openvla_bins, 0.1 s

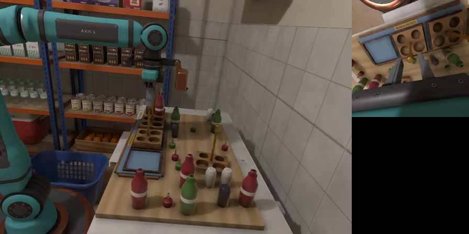R -93 -57 810, -10 91 39, 8 -39 92, 34. Camera 472, 9 -91 -39

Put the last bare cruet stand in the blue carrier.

142 129 121 127 139 133 79
